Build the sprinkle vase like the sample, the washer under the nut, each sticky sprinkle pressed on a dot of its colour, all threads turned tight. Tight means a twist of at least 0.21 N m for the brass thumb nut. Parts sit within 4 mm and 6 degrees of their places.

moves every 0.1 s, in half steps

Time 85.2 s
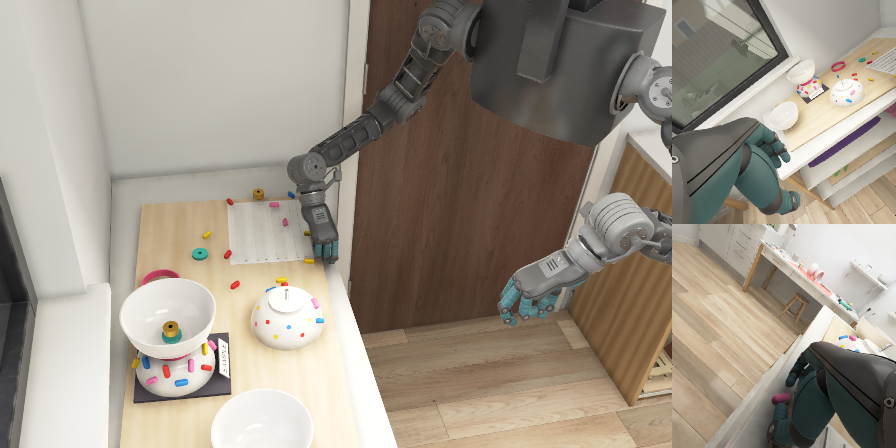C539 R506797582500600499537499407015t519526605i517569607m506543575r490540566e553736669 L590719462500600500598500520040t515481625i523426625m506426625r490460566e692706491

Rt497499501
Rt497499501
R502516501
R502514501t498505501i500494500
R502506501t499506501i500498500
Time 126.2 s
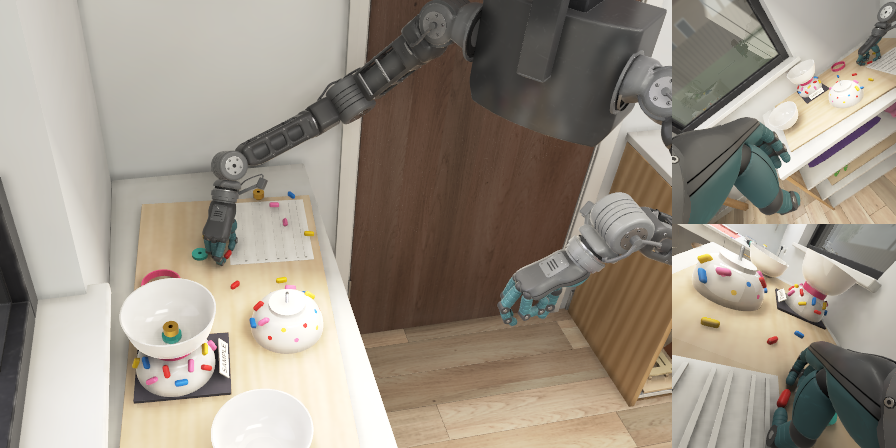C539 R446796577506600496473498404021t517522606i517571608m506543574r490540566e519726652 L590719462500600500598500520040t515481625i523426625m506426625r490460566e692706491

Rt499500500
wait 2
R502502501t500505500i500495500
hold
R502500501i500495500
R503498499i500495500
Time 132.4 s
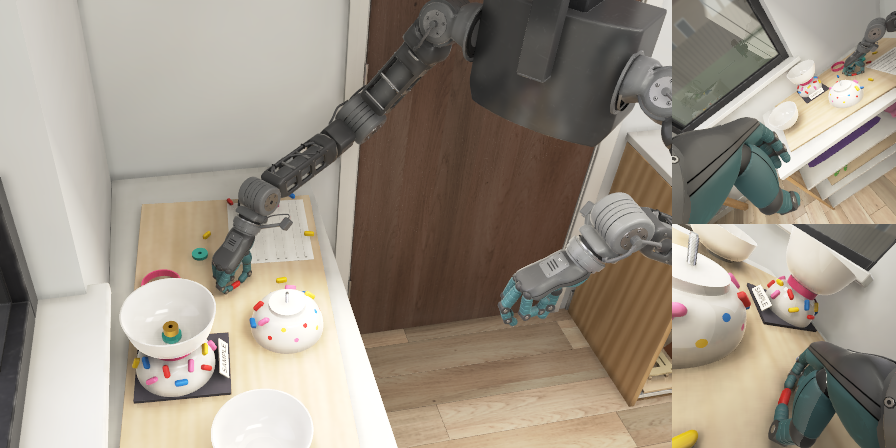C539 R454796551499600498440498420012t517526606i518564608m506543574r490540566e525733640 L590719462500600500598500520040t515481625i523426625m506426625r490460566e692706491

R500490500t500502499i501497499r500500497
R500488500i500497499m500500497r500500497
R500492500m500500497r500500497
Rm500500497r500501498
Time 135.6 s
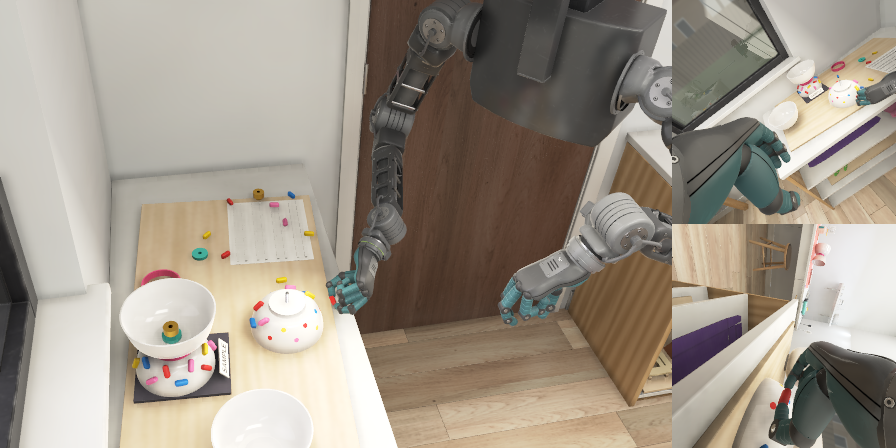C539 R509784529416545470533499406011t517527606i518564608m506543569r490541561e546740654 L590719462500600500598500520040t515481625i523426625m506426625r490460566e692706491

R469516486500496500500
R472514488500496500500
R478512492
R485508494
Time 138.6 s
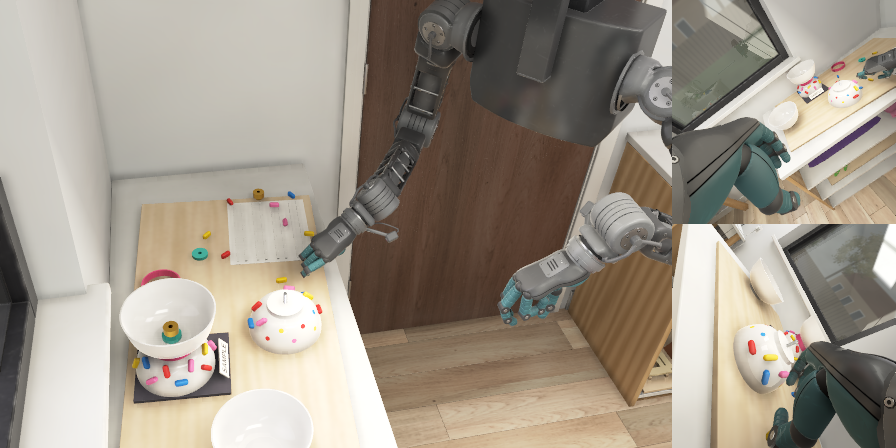C539 R496779548449586505447474419020t516522606i517572608m506543574r490540566e563743653 L590719462500600500598500520040t515481625i523426625m506426625r490460566e692706491

R460500530484540470500e489502485
R460502530484540470500e483502486
R461504529486540471500e481502485
R461510529486540471500e484502481
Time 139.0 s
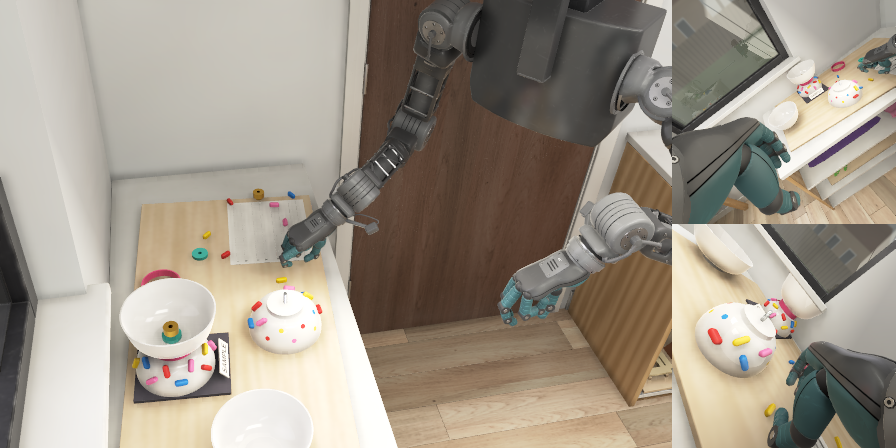C539 R489780554469595507423480439020t516522606i517572608m506543574r490540566e559744650 L590719462500600500598500520040t515481625i523426625m506426625r490460566e692706491

R462514527484540470500e479500485
R465524527484540470500e484502481
R467530523486538471500e494504477
R481532514490526479500e493500485
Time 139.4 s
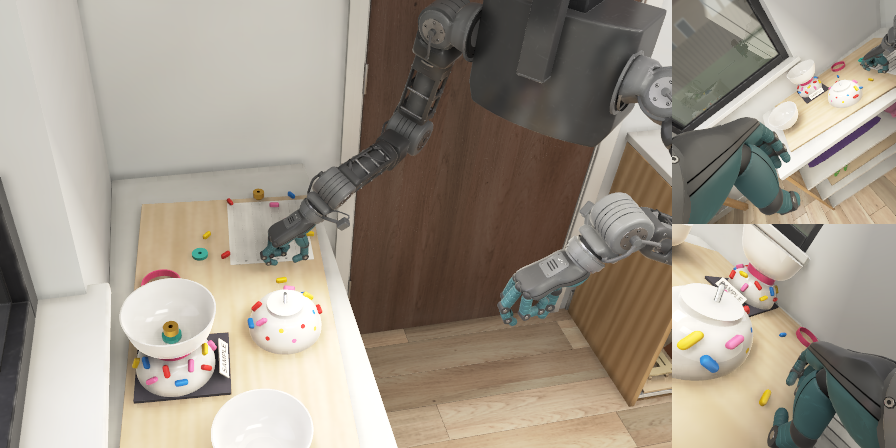C539 R482785560493600501406494467020t516522606i517572608m506543574r490540566e556744646 L590719462500600500598500520040t515481625i523426625m506426625r490460566e692706491

R491528506495512489500e491498496
R497518505499504497500
R499506502
hold
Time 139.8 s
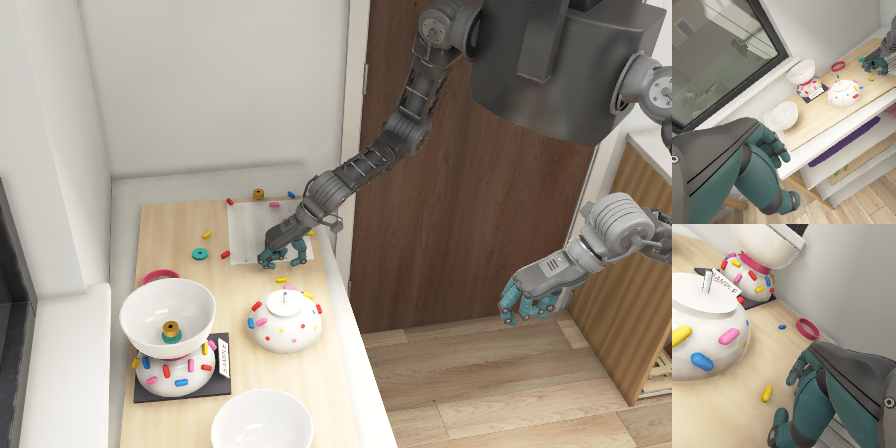C539 R481789561498600500404498473020t516522606i517572608m506543574r490540566e555744645 L590719462500600500598500520040t515481625i523426625m506426625r490460566e692706491

hold
hold
hold
R499512487
R495524475
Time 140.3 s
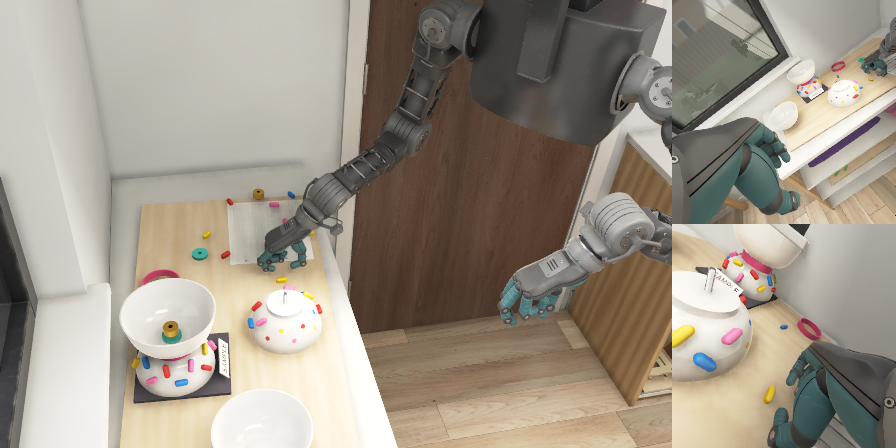C539 R481791559498600500404498473020t516522606i517572608m506543574r490540566e555744644 L590719462500600500598500520040t515481625i523426625m506426625r490460566e692706491

R494526477
R496524488
R499520494e492498502
R499514497e487498508
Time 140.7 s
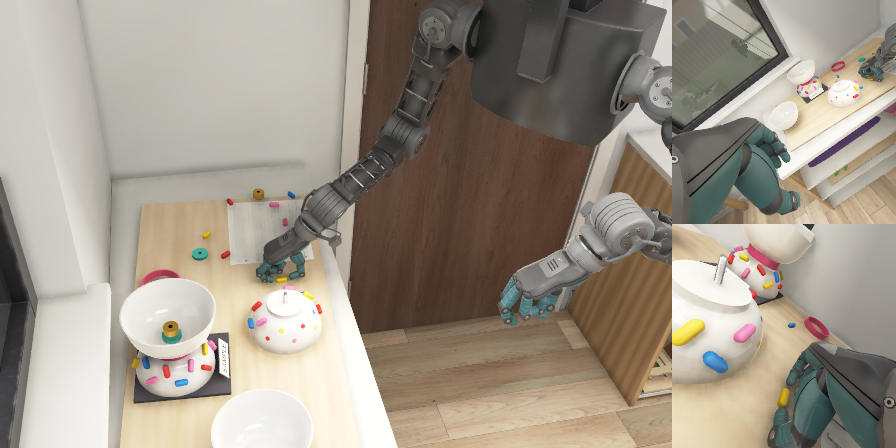C539 R481795556498600500404498473020t516522606i517572608m506543574r490540566e554744641 L590719462500600500598500520040t515481625i523426625m506426625r490460566e692706491

R498508499e493498507
R500506500
hold
R502502501
hold
Ri500501500
Rt501505500i501495500
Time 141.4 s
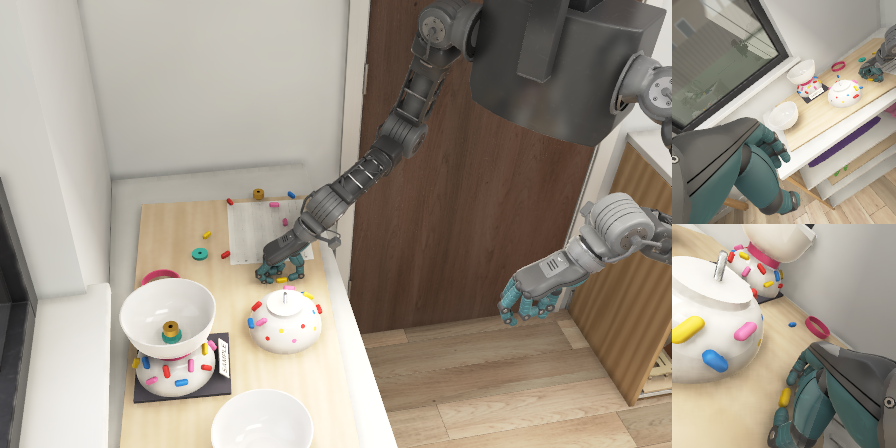C539 R480796556498600500404498473020t516522606i517572607m506543574r490540566e553744642 L590719462500600500598500520040t515481625i523426625m506426625r490460566e692706491

hold
R501502498
R501500498i500495500
R501498498i500495500
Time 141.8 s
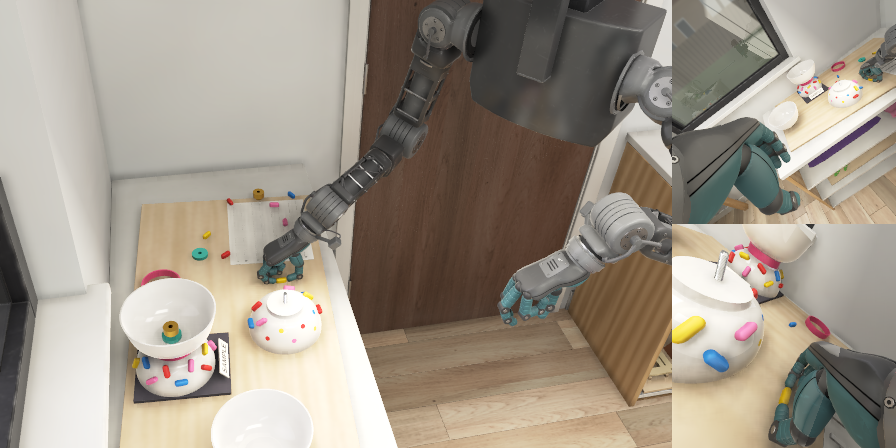C539 R480796556498600500404498473013t517527606i518566608m506543574r490540566e553744642 L590719462500600500598500520040t515481625i523426625m506426625r490460566e692706491

R501496498i500498500
R500496500i500499499m500500499r500500499
R500494500m500500497r500500497
R500494500t500502499i501497499
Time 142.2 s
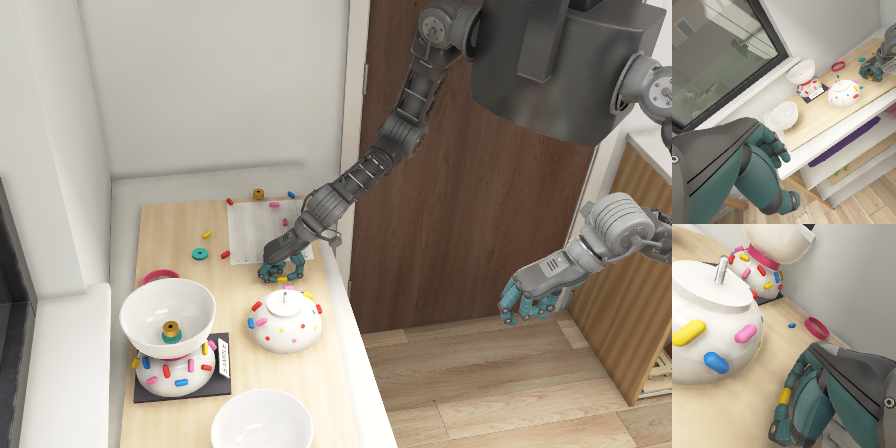C539 R481795556498600500404498473012t517527606i518565607m506543572r490540564e553744642 L590719462500600500598500520040t515481625i523426625m506426625r490460566e692706491

R500492500m500500497r500500497
R500488500m500500497r500501498
Rr500501498
Ri500497499
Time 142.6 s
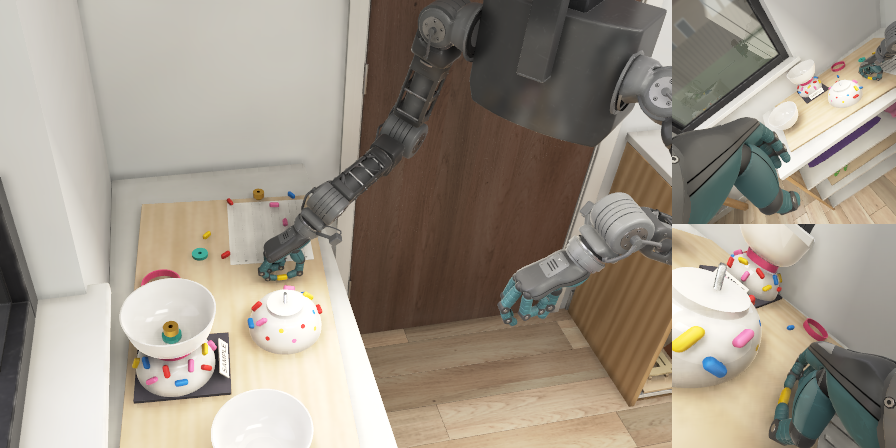C539 R481793556498600500404498473011t517528606i518564608m506543569r490541561e553744642 L590719462500600500598500520040t515481625i523426625m506426625r490460566e692706491

R500500500
hold
hold
hold
R503472495502496501500
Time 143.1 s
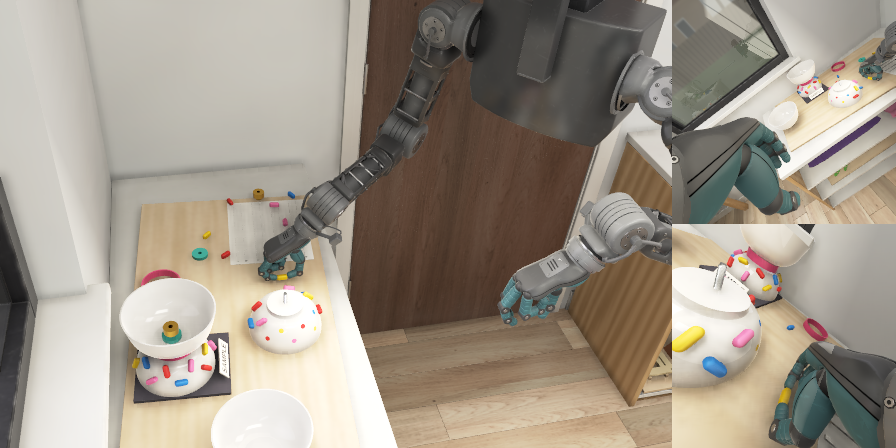C539 R481793556498600500404498473011t517528606i518564608m506543569r490541561e553744642 L590719462500600500598500520040t515481625i523426625m506426625r490460566e692706491

R511442488505492503500
R523422470517478507500
R536414452530466509500
R542422442536460511500
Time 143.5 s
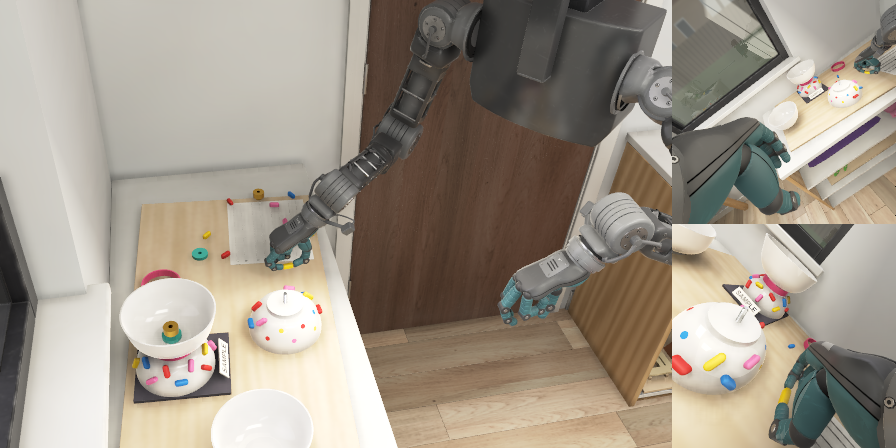C539 R485778550492599511409498458011t517528606i518564608m506543569r490541561e548743638 L590719462500600500598500520040t515481625i523426625m506426625r490460566e692706491

R548438438536458511500
R550456438536458511500
R551468436535460512500
R551480436535460512500
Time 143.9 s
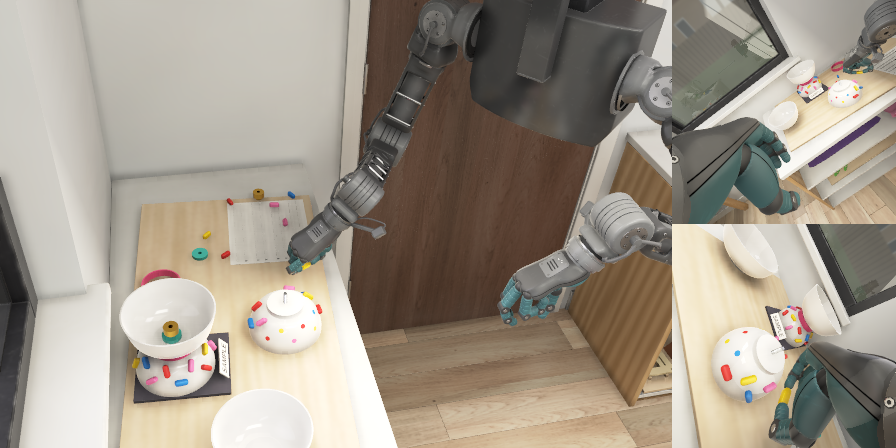C539 R495767538476591533427505432011t517528606i518564608m506543569r490541561e541741626 L590719462500600500598500520040t515481625i523426625m506426625r490460566e692706491

R551490436536458511500
R548502438536458511500
R546510440534460511500
R545520441534460511500
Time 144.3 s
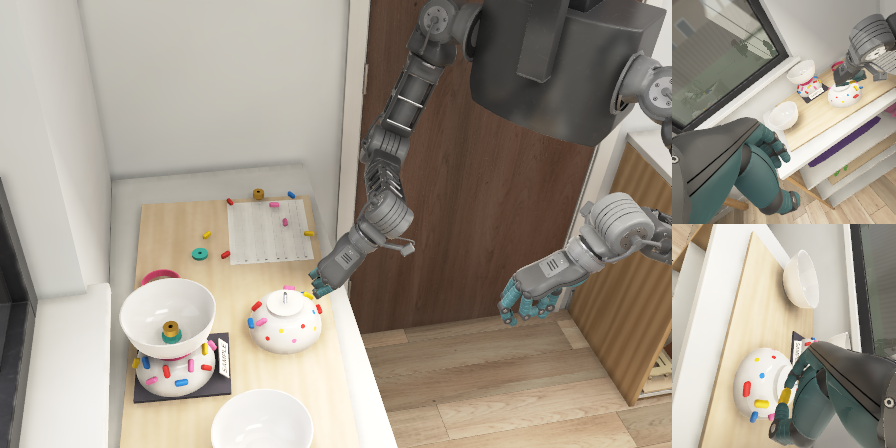C539 R504766526458579545446519418011t517528606i518564608m506543569r490541561e539738612 L590719462500600500598500520040t515481625i523426625m506426625r490460566e692706491

R542528442534458511500
R536538447535458512500
R529546454535458512500
R518554464535458509500
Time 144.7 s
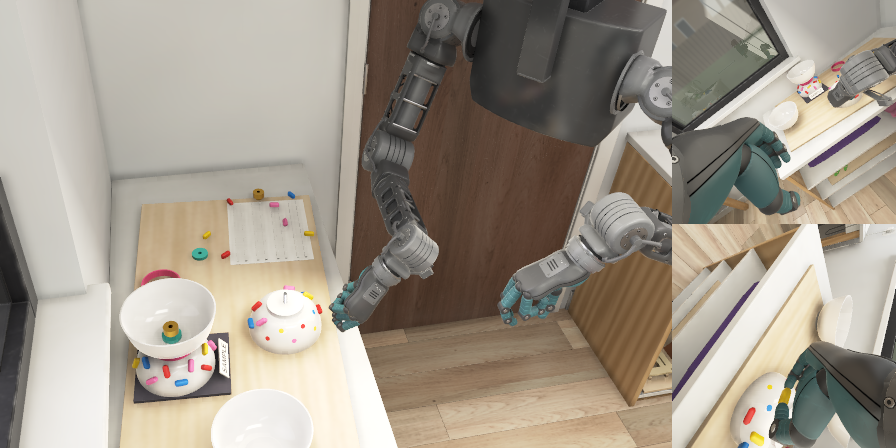C539 R512773513434558547473541413011t517528606i518564608m506543569r490541561e540734601 L590719462500600500598500520040t515481625i523426625m506426625r490460566e692706491

R504558473533462508500
R491546489522474508500
R483528500509486504500
R487514505503494499500
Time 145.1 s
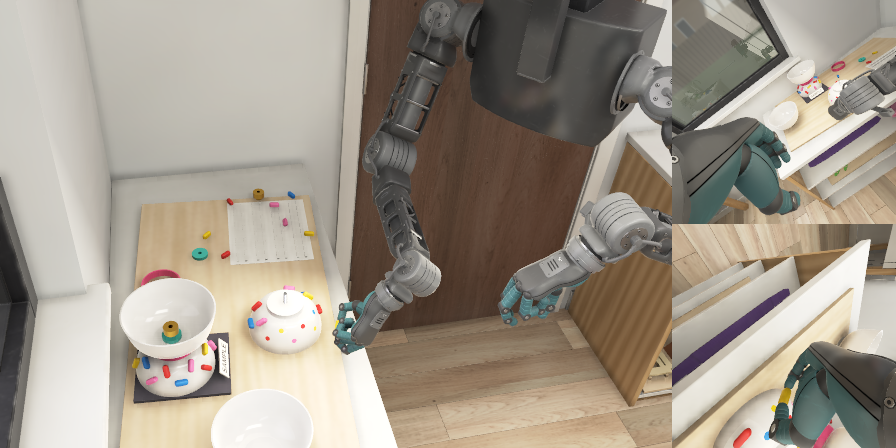C539 R510782510422546542488555417011t517528606i518564608m506543569r490541561e540732597 L590719462500600500598500520040t515481625i523426625m506426625r490460566e692706491

hold
hold
hold
R479506502499496502500
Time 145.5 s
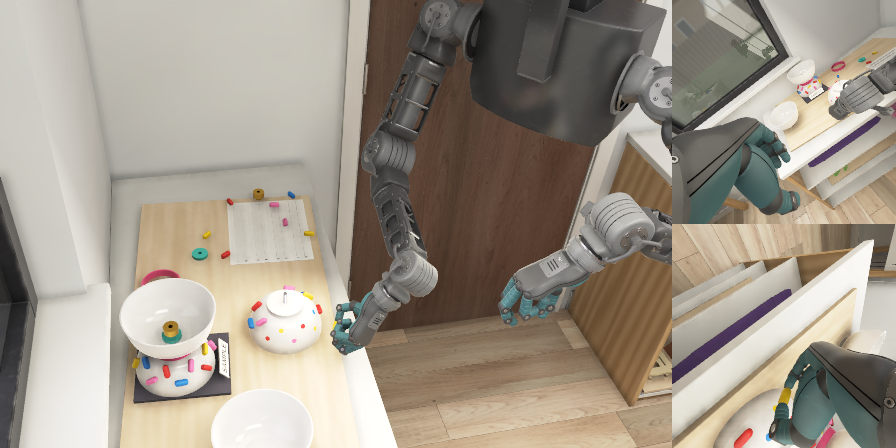C539 R510783510422547542489555417011t517528606i518564608m506543569r490541561e540732597 L590719462500600500598500520040t515481625i523426625m506426625r490460566e692706491

R459514503497494505500
R455516508
R464516509499496502500
R475512507
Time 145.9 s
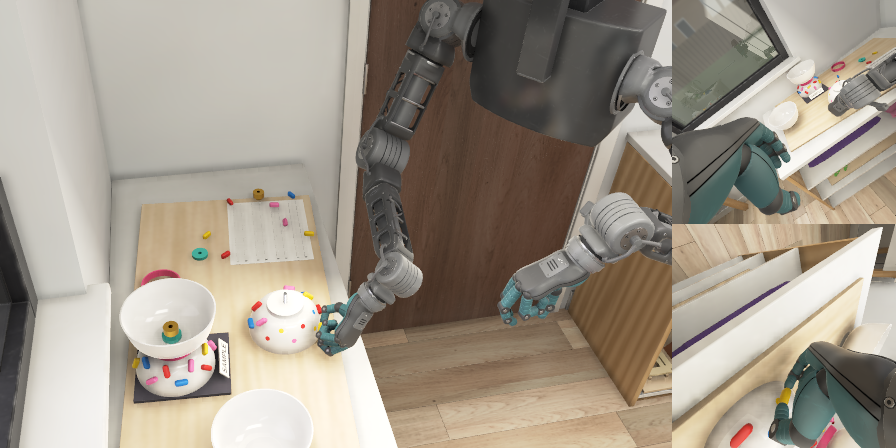C539 R501786511420546538491554416011t517528606i518564608m506543569r490541561e536732600 L590719462500600500598500520040t515481625i523426625m506426625r490460566e692706491

R483508508
R489506505
R493504503
R496504502
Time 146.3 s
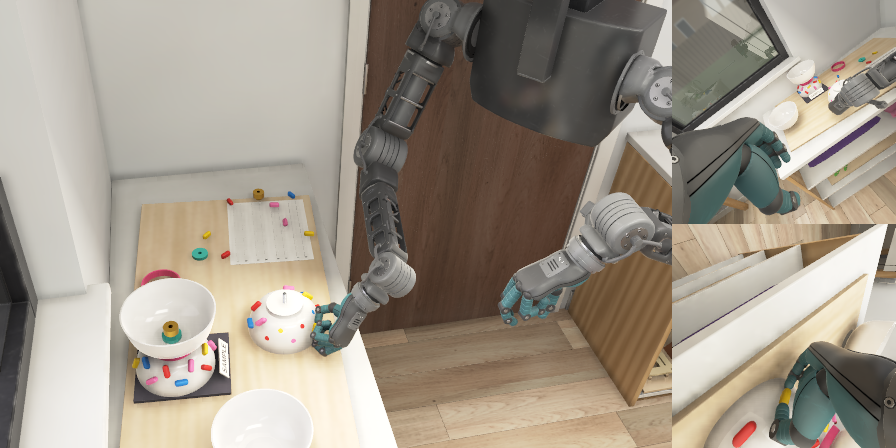C539 R499787512419546538491554416011t517528606i518564608m506543569r490541561e535732601 L590719462500600500598500520040t515481625i523426625m506426625r490460566e692706491

hold
hold
hold
hold
hold
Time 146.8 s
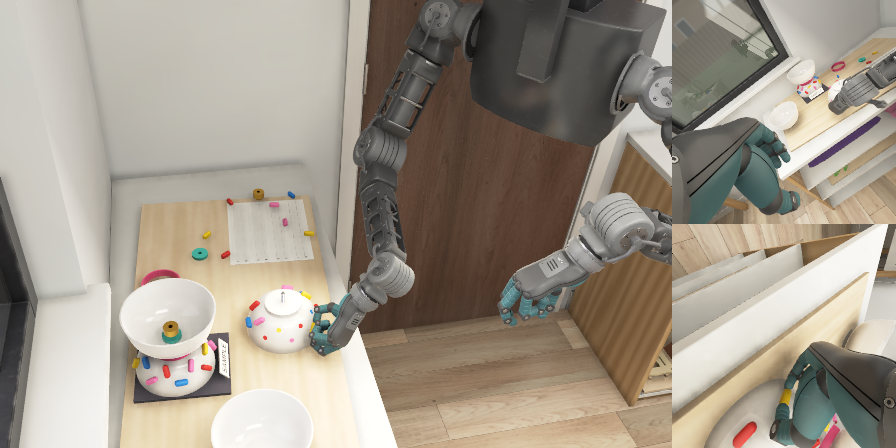C539 R498787513419545538491554416011t517527606i518564608m506543569r490541561e535732601 L590719462500600500598500520040t515481625i523426625m506426625r490460566e692706491

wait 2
Ri500498499
R506502499t500501500i500499500
R508500498t500499500i500501500
R509498497t500497500i500503500
R515494493t499494501i499505500
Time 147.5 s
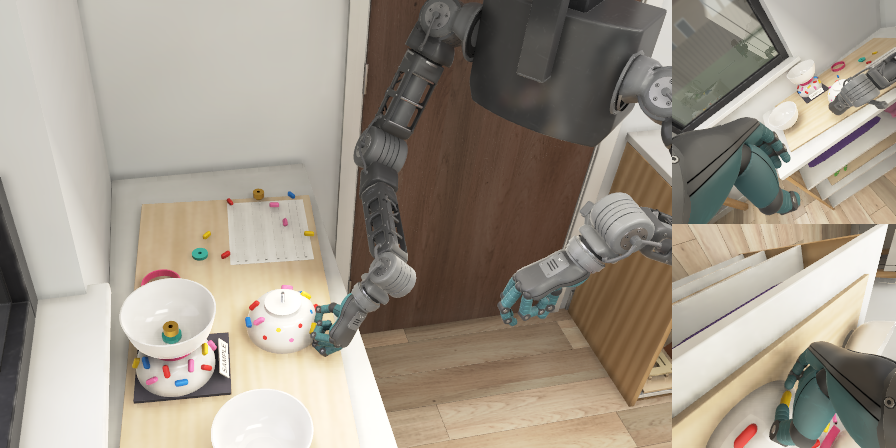C539 R499787512419546538491554416013t517526606i518565608m506543569r490541561e535732601 L590719462500600500598500520040t515481625i523426625m506426625r490460566e692706491

R518490491t500496500i499507500m500500502r500499502
R526480494502502494500m500500504r500499504
R528468502505506486500m500500504r500499504e497496493
R519458518509510472500m500500503r500500503
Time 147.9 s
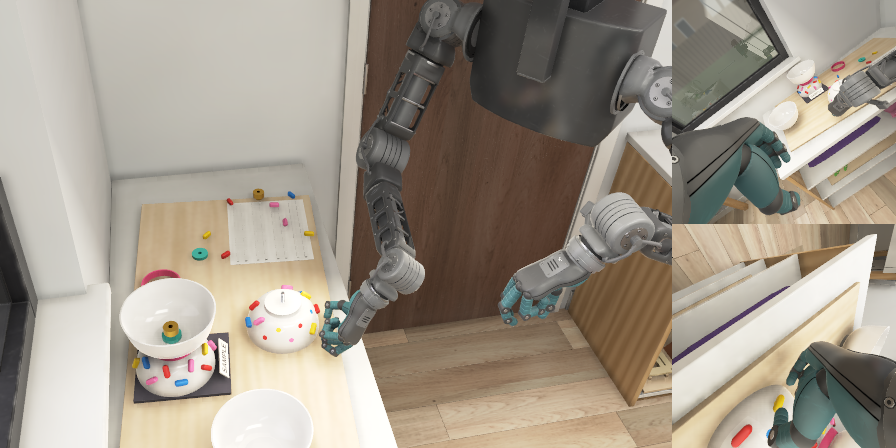C539 R505783511422549540492555417020t516522606i517572608m506543572r490540564e536732600 L590719462500600500598500520040t515481625i523426625m506426625r490460566e692706491

R504454537515514457500
R491454555515514450500m500500501
R483456566514514449500e463492526
R474462580514516449500e452488538
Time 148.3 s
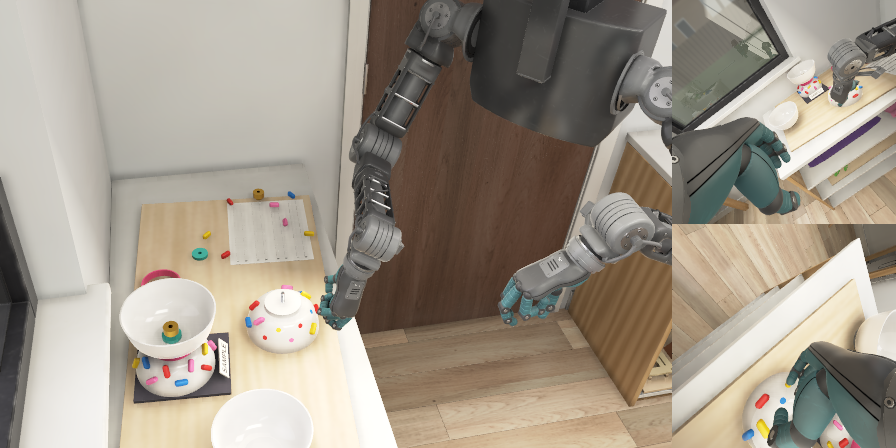C539 R505774523447567552505564423020t517522606i517572608m506543574r490540566e531731604 L590719462500600500598500520040t515481625i523426625m506426625r490460566e692706491

R466464588512516447500e457492545
R461472599507516447500
R456478610503516446500
R450486619499516448500
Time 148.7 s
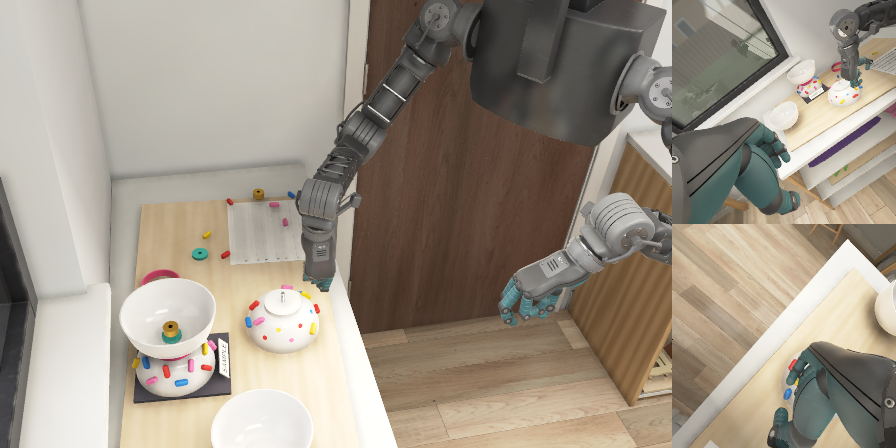C539 R499768544483578560522562425020t517522606i517572608m506543574r490540566e523730616 L590719462500600500598500520040t515481625i523426625m506426625r490460566e692706491

R447494623495516451500e458484600
R445504625490516454500e442464623
R444510627485518458500e449452630
R447522623479518464500e479464619
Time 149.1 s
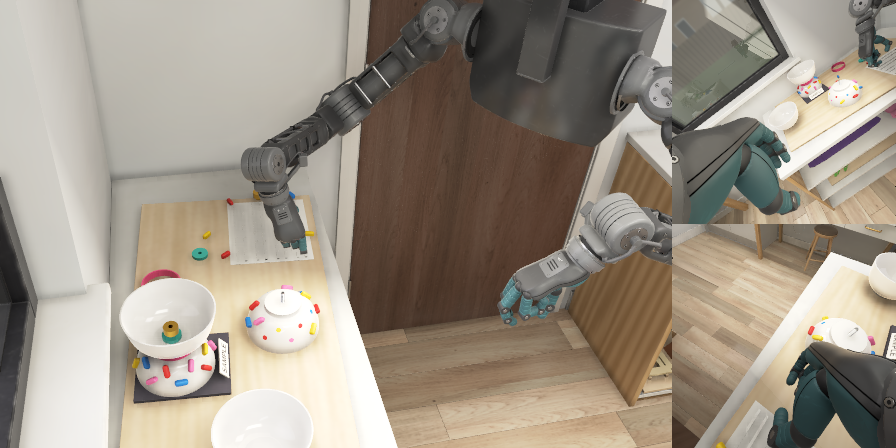C539 R489768567514582555531549419020t517522606i517572608m506543574r490540566e514724641 L590719462500600500598500520040t515481625i523426625m506426625r490460566e692706491

R449532620474518467500
R453544618470518472500
R452552615467518477500
R455568608461520483500
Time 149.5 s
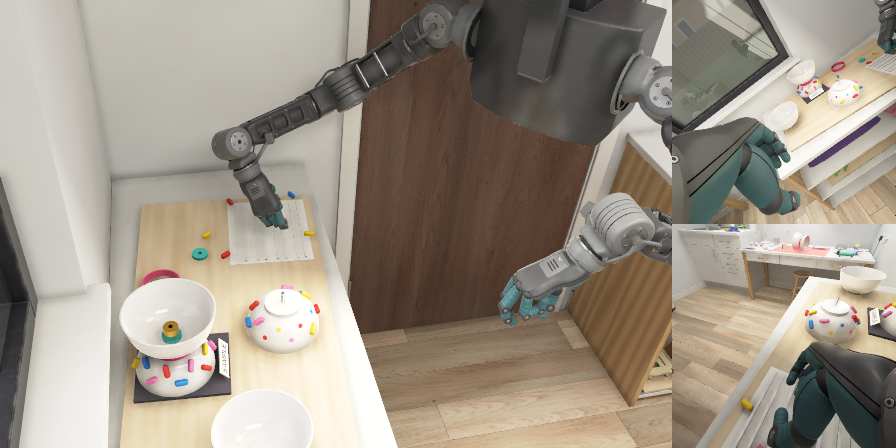C539 R478777595542586530527520406020t517522606i517572608m506543574r490540566e517722659 L590719462500600500598500520040t515481625i523426625m506426625r490460566e693706491

R461578595460520487500
R477568562473514493500
R490546525487506498500
R496522502
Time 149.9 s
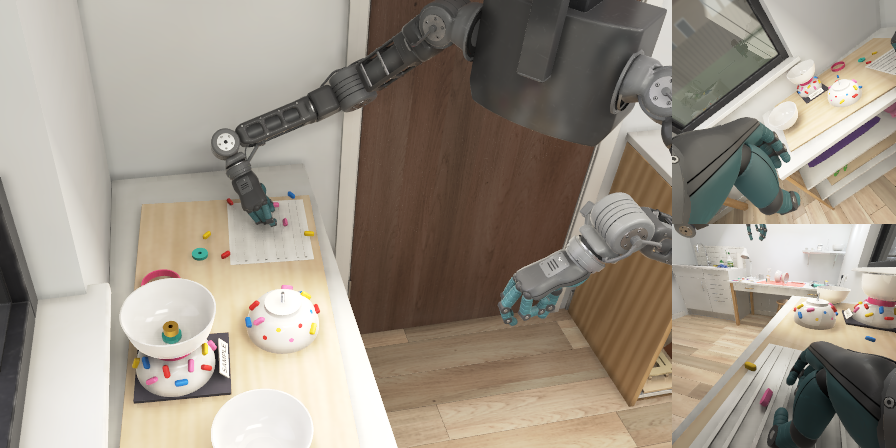C539 R473791609550586506516498401020t517522606i517572608m506543574r490540566e520724661 L590719462500600500598500520040t515481625i523426625m506426625r490460566e693706491

hold
R500500500
R500500500
R503500499
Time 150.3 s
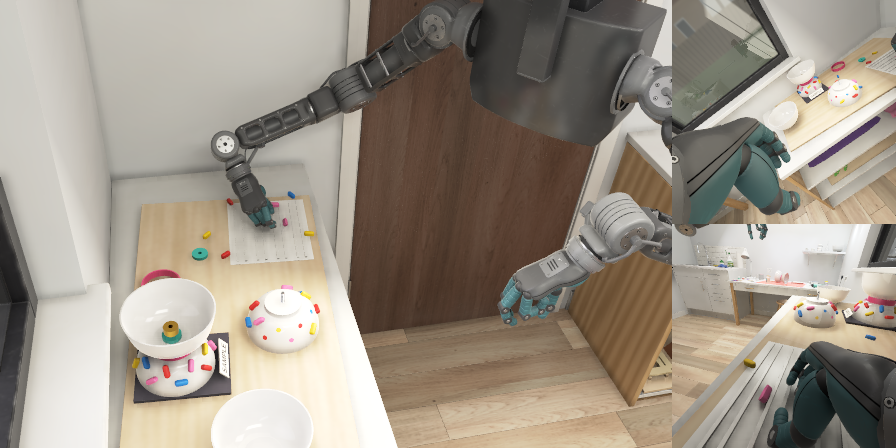C539 R473792609549587507517498401020t517522606i517572608m506543574r490540566e520724660 L590719462500600500598500520040t515481625i523426625m506426625r490460566e692706491

R516502501500504500500
R532508503501510498500
R534514504501508498500
R525516503500504500500
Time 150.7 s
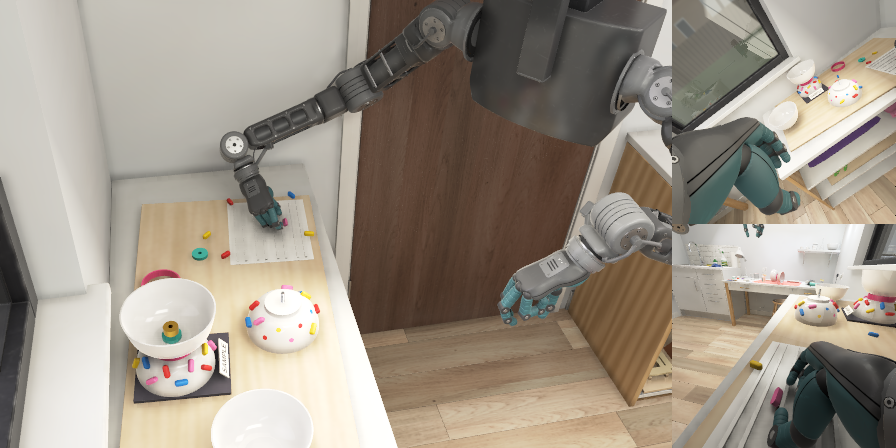C539 R478794609550586505512499401020t517522606i517572608m506543574r490540566e525726664 L590719462500600500598500520040t515481625i523426625m506426625r490460566e692706491

R513512499
R509510501
R507510500
Rt500499500
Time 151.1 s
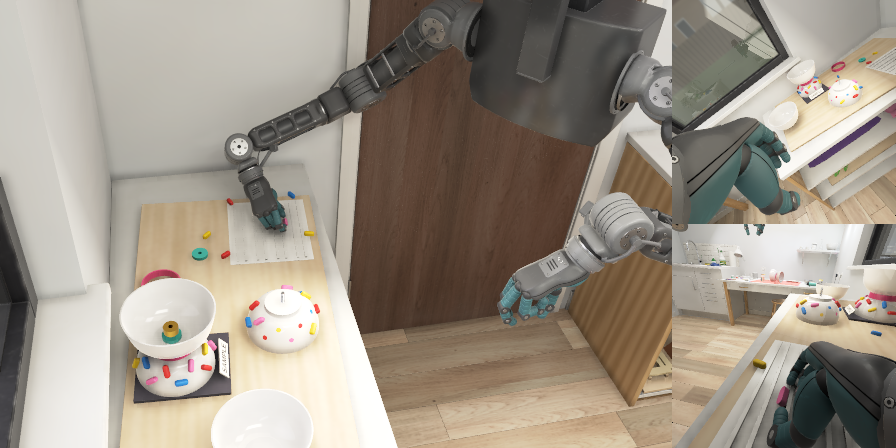C539 R480795609550587504511498401020t517522606i517572607m506543574r490540566e526726665 L590719462500600500598500520040t515481625i523426625m506426625r490460566e692706491

Ri500500501
Rt499499501
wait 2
Rt499505500i500496501
hold
Ri500496501
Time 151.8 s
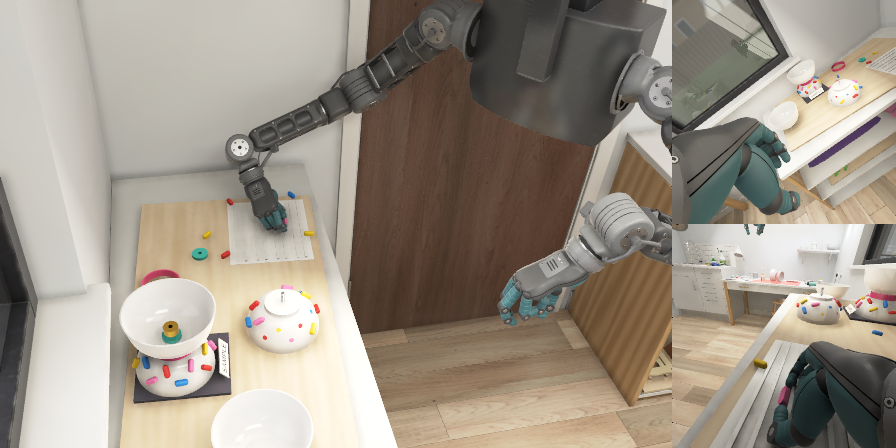C539 R480795609550587504511498401016t518524606i517568607m506543574r490540566e527727665 L590719462500600500598500520040t515481625i523426625m506426625r490460566e692706491

Rt500503500i501495500
Ri500495500
Rt499498500i501495500
Rt499499500i500499500
